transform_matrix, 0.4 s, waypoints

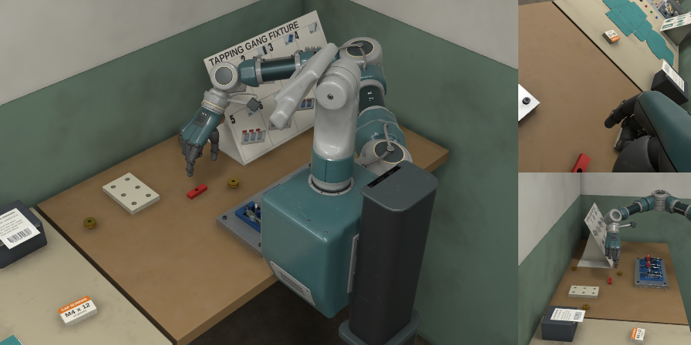R 525 -75 106, 2 5 -100, -15 99 5, 47, tips 15 4 124, 15 89 126, 6 44 74, -10 40 66, -22 39 59. Base. Camera -565 742 1159, 57 -53 -62, -68 -73 0
matrix: -0.989 -0.149 0.018 0.525 -0.148 0.988 0.049 -0.075 -0.025 0.046 -0.999 0.106; gripper: 0.047; thumb: 0.015 0.004 0.124; index: 0.015 0.089 0.126; middle: 0.006 0.044 0.074; ring: -0.010 0.040 0.066; little: -0.022 0.039 0.059
base: 0.000 0.000 0.000

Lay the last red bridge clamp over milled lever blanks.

matrix: -0.998 -0.065 0.013 0.546 -0.065 0.998 0.019 -0.071 -0.014 0.018 -1.000 0.053; gripper: 0.048; index: 0.015 0.090 0.126
